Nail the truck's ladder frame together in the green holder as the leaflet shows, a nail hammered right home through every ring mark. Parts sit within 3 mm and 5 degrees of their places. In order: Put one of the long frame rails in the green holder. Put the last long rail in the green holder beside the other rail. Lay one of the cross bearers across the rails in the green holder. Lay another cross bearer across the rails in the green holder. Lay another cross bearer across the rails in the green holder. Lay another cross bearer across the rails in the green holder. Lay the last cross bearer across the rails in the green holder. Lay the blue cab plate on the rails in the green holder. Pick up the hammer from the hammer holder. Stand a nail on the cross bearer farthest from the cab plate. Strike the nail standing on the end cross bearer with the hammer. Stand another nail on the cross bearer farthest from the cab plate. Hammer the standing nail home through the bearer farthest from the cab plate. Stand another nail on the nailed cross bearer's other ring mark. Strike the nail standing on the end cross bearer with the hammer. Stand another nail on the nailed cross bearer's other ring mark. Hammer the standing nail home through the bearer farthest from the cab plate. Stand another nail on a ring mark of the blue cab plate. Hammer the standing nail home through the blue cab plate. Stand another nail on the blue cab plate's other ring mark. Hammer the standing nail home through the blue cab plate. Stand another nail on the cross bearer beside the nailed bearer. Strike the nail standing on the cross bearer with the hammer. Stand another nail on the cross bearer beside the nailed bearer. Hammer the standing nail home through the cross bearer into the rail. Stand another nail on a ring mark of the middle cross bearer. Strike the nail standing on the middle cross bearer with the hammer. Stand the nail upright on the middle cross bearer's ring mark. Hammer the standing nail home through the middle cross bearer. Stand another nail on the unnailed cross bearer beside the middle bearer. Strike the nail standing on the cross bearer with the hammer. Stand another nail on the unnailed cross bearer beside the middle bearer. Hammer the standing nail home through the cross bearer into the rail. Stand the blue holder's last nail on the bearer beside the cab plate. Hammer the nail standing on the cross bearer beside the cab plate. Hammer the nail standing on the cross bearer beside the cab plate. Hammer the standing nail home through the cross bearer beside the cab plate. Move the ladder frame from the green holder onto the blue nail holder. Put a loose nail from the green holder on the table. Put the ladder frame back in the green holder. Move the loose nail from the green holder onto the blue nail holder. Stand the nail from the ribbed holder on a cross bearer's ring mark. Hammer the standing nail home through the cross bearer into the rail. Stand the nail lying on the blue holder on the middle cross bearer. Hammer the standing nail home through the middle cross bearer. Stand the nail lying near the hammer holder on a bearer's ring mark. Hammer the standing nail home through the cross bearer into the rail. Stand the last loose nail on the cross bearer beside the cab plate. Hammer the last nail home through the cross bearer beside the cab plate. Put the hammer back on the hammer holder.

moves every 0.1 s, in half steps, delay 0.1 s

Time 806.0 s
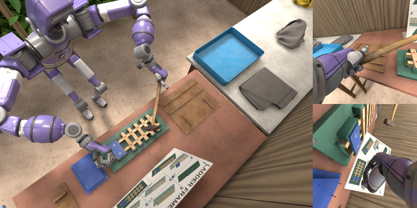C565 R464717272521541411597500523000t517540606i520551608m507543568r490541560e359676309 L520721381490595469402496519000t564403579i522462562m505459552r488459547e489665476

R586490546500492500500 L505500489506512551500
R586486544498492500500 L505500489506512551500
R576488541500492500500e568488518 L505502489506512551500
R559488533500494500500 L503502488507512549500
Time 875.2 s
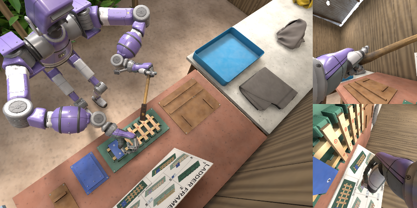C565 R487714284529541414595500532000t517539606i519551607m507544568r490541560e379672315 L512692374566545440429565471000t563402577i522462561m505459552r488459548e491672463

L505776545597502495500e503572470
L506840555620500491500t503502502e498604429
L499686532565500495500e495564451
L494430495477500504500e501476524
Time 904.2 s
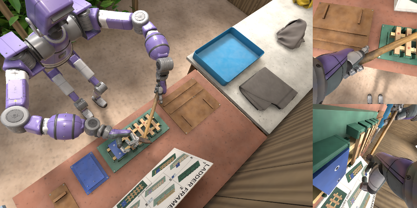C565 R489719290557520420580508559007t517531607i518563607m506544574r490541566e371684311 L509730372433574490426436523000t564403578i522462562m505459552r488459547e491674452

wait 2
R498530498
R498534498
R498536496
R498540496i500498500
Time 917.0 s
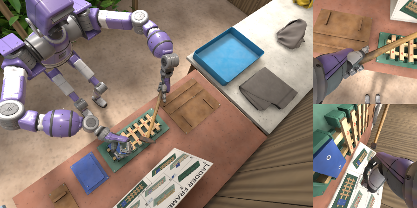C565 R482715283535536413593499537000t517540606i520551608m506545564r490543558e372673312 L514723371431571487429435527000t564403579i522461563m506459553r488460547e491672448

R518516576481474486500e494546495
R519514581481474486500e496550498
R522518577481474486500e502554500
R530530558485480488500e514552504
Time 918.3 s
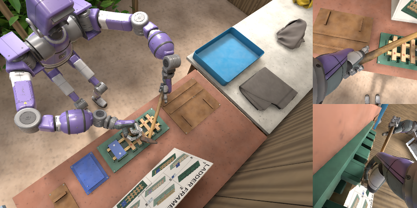C565 R494726305559515421581496559000t517540606i520551608m506545564r490543558e378692314 L515723370430570487429435527000t564403579i522461563m506459553r488460547e491673448

R500512500i500497498r500499500
R500510500r500499501
R500510500t501503499m500500501
R498510500
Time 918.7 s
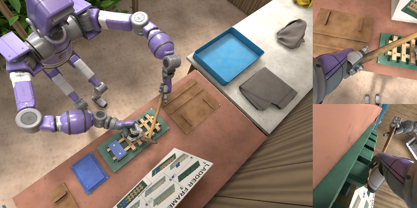C565 R494728305559515421581496559000t517540606i520551608m506545565r490542558e378694314 L515723370430570487429435527000t564403579i522461563m506459553r488460547e491673448

hold
R500504500m500500501r500500501
R500502500t500502499
R500500500
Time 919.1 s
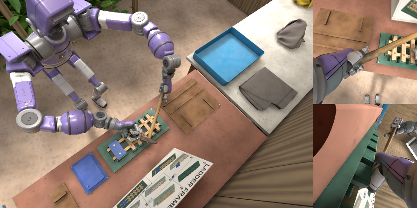C565 R494729305559515421581496559000t517540606i520551608m506544566r490542559e378694314 L515723371430570487429435527000t564403579i522461563m506459553r488460547e491673448

hold
hold
L488510503
L473522507
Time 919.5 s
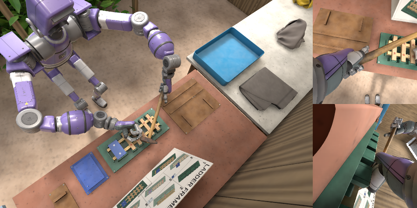C565 R494729305559515421581496559000t517540606i520551608m506544566r490542559e378694314 L515723370430570487429435527000t564403579i522461563m506459553r488460547e491673449

L471522509
L477516506
L490512503496500500500
L498512502498502500500
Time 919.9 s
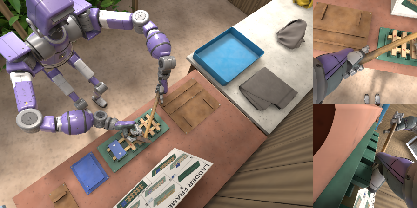C565 R494729305559515421581496559000t517540606i520551608m506544566r490542559e378694314 L509728372430571487429435527000t564403579i522461563m506459553r488460547e491674453

L500508500500500498500
L500502500500500496500
hold
hold
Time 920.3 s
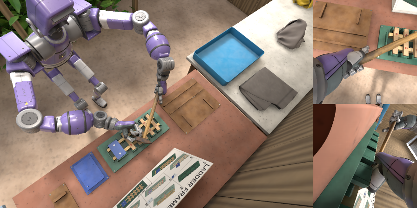C565 R494729305559515421581496559000t517540606i520551608m506544566r490542559e378694314 L509729372432572489428436526000t564404579i522462563m506459552r488460547e491674453

L502500500498500500500
hold
L500500500
hold
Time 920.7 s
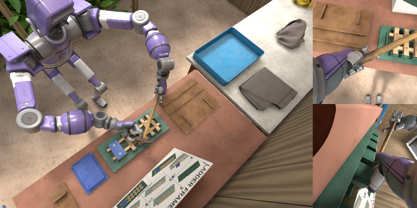C565 R494729305559515421581496559000t517540606i520551608m506544566r490542559e378694314 L509730372432572489428436526000t565404579i522462563m506459552r488459547e491674453

Ri500498499
Rt500501500i500499500
Rt500499500i500501500
Rt500498500
Rt500497500i500503500
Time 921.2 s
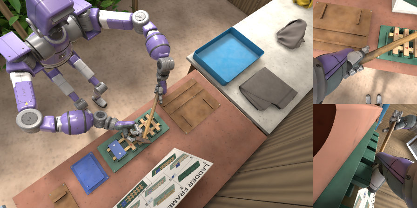C565 R494729305559515421581496559000t517539606i519551608m506545566r490542559e378694314 L509730372432572489428436526000t565404579i522462563m506459552r488459547e491674453

Rt500496500i499505500m500500501r500500501
Rt500492501i498511500m500500502r500499503
Rm500499505r500499505
Rt500497500m500499505r500499505
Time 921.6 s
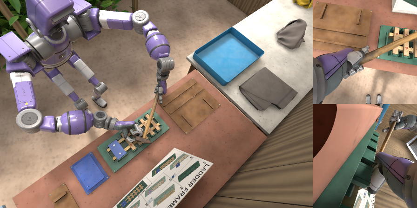C565 R494729305559515421581496559006t517532607i518561608m507544569r490541562e378694314 L509730372432572489428436526000t565404579i522462563m506459552r488459547e491674453

Rm500499504
R498500504m500500502
R488496517m500500502r500500501
R479488528e489482495
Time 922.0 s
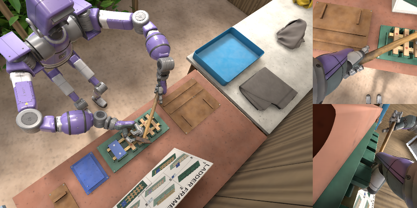C565 R493729306559515421581496559006t517532606i518563608m507543573r490541565e377694314 L509730372432572489428436526000t565404579i522462563m506459552r488459547e491674453

R481464524497500510500
R491442511492500517500
R494440481492500521500
R495446453494500519500
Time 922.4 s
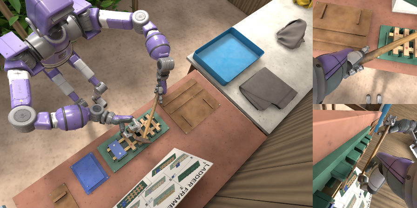C565 R490719308557517420580507559006t517532606i518563608m507543574r490541566e376681312 L509730372432572489428436526000t565404579i522462563m506459552r488459547e491674453

R492468429497500512500
R491488417
R493506433
R496510459
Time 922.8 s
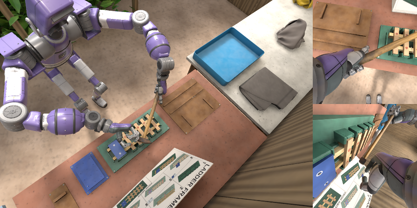C565 R489715292557519420580512559006t517532606i518563608m507543574r490541566e372677312 L509730372432572489428436526000t565404579i522462563m506459552r488459547e491674453

R498506480
R499502494
hold
hold
hold
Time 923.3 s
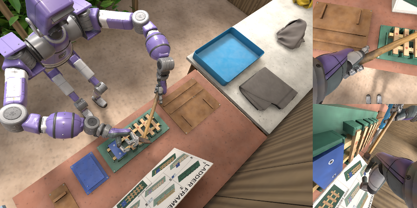C565 R488716290557519420580512559006t517532606i518563608m507543574r490541566e372678311 L509730372432572489428436526000t565404579i522462563m506459552r488459547e491674453

hold
hold
R502502500
hold
hold
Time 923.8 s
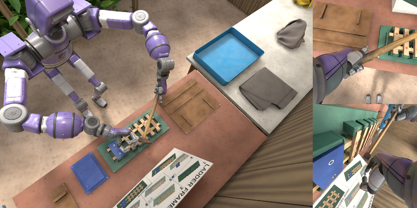C565 R489716290557519420580512559006t517532606i518563608m507543574r490541566e372678311 L509730372432572489428436526000t565404579i522462563m506459552r488459547e491674453

hold
R498502502
R498506504502502500500
R498508502
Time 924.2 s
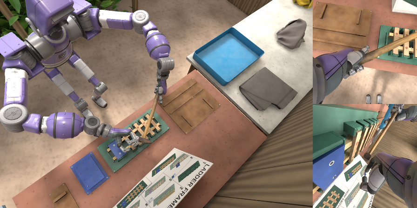C565 R488717290556519419580512559006t517532606i518563608m507543574r490541566e372679311 L509730372432572489428436526000t565404579i522462563m506459552r488459547e491674453

R500508500
R500508498e504502500
R500510498e504502500
R498512498i500499500
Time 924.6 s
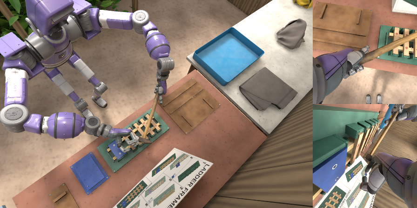C565 R488718290556519419580511558006t517532606i518563608m507543574r490541566e372679311 L509730372432572489428436526000t565404579i522462563m506459552r488459547e491674453

R498514498
R498518498498500502500
R498522498
R498526498
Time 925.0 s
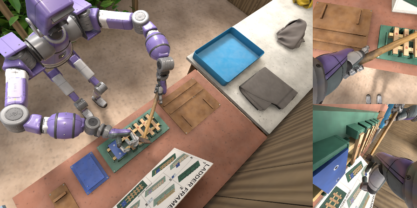C565 R488719290556519420580510559006t517532606i518563608m507543574r490541566e372680311 L509729372432572489428436526000t565404579i522462563m506459552r488459547e491674452

R498528496
hold
hold
Ri500498499
R498526498
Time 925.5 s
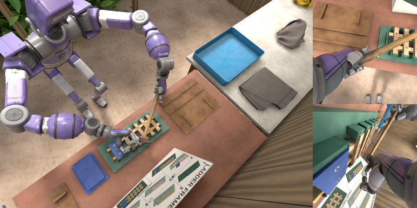C565 R488719290556520420580508559006t517532606i518563608m507543574r490541566e372681311 L509729372432572489428436526000t565404578i522462563m506459552r488459547e491674452

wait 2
R498530496
R498532496
R496536496
R496538496
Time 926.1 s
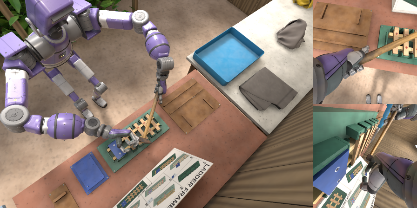C565 R488719290556520420581508559006t517532606i518563608m507543574r490541566e372682311 L509729372432572489428436526000t565404578i522462563m506459552r488460547e491674452

R496540496
R498540496i501497500
R498540496
R496542496
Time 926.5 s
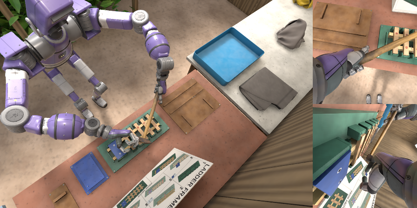C565 R488720290557520420581507559006t517532606i518563608m507543574r490541566e372683311 L509729372432573489428436526000t565404578i522462563m506459552r488460547e491674452

hold
R496544496
hold
R497544494
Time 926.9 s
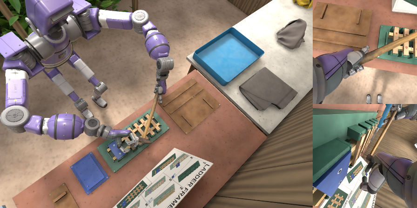C565 R488720290557521420581506559006t517532606i518563608m507543574r490541566e371683311 L509729372432573489427436526000t565404578i522462563m506459552r488460547e491674452

hold
hold
hold
R511448505i501497499
R524350517e522352522 Le501502506
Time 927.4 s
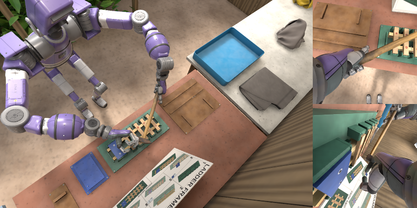C565 R489717290556522420580508559005t517532606i518562608m507543574r490541566e372679311 L509730372432573489428436526000t565404578i522462563m506459552r488459547e491674452

R530302521i500499500e522330539
R512374515i499502500
R498472500500502502500t500503500i500497500
R490522483506510501500t500505500i500495500
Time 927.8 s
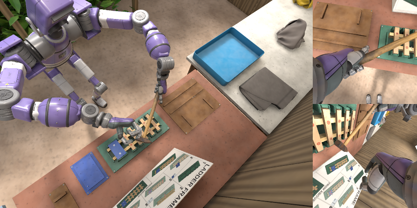C565 R492691293556520419580511558005t517532606i518561607m507543574r490541566e375656317 L509730372432572489428436526000t565404578i522462563m506459552r488459547e491674453

R479542472512518499500i500496500 L500500498498500500500
R468556464518524500500i500495500
R463568456522526500500t500502500i500495500
R465568454522528498500
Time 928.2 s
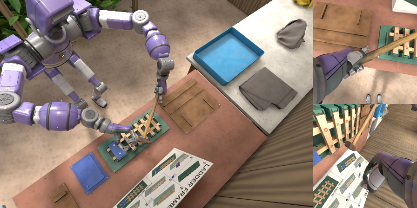C565 R485703285542530414589505545000t517537606i519555608m507543574r490541566e373662314 L509730372432572489428436526000t565404578i522462563m506459552r488459547e491674452

R468562458520526498500t500502500i500496500e497524494
R473548469516520500500t500503500e498516496
R482530480510512501500t500504500
R491516489504506500500t500504500
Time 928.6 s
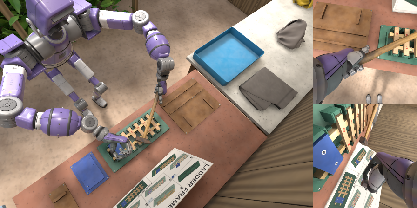C565 R480713278529541413595500532000t517539607i519552608m507543574r490541566e372667313 L509730372432572489428436526000t565404578i522462563m506459552r488459547e491674452

Rt501502498i501497498
Rt501502498m500500498r500500498
Rm500500497r500500497
Rm500500497r500500497 L500494500
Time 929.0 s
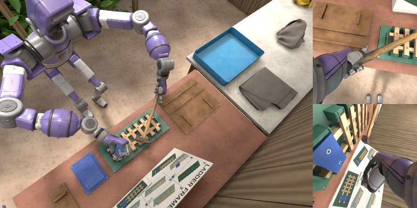C565 R479714277529541413595500531000t518540606i520551608m507543572r490541564e372667313 L509730372432572489428436526000t565404578i522462563m506459552r488459547e491674452

Rm500500497r500500497 L500476500
Rr500501498 L500458500
Rm500500498r500501498 L500444498
L500444498494500497500
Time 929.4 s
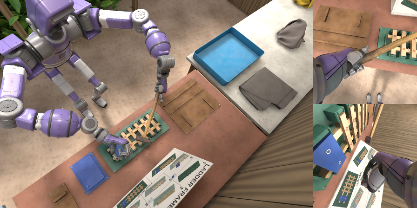C565 R479714277529541413595500531000t518540606i520551608m507543569r490541561e372667313 L509722372432573490427436525000t564403579i522461563m506459552r488460547e491671452

L502448498489498491500
L504458500484494480500
L498460502482490466500e499466548
L491460505483488456500
